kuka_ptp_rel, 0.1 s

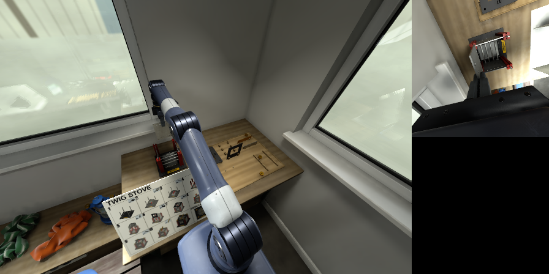R joints -4 67 15 5 97 -85, 720 71 300, 0 9 -100, -100 1 0, 2. Torso joints 583. Base. Camera 17 119 813, 66 -31 -69, -43 -90 0

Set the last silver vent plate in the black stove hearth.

PTP_REL {A1 -0.51, A2 1.37, A3 -0.79, A4 -0.01, A5 -0.64, A6 0.45}
GRIP(0.3)
